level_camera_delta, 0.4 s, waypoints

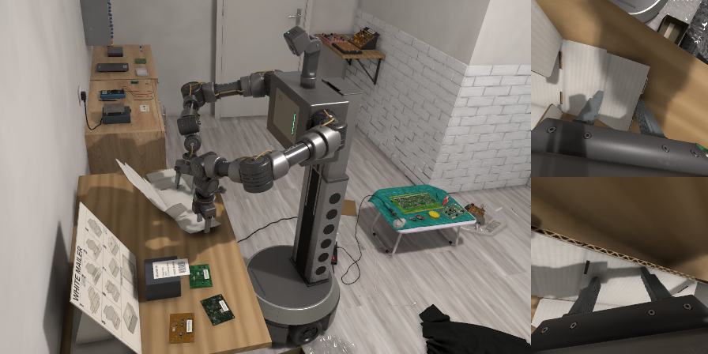R -267 1122 1638, -14 94 -32, 92 0 -39, 70. L -155 1106 1381, -5 100 7, 52 8 -85, 56. Base. Camera 1139, 4 53 85, 100 -8 0

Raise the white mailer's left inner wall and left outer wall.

R501513501501499499501 L482473524502500500481 B500500500
